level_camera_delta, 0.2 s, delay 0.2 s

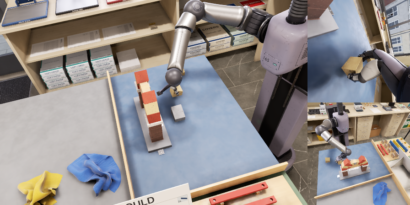R 22 842 861, 25 97 7, -27 0 96, 43, tips 13 11 104, 20 67 105, 5 67 105, -8 34 49. Base. Camera 868, -7 73 68, 100 10 0

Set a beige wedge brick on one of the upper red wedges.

R496419493496482511485t502523495i499489498m500488497r500501499 B500500500
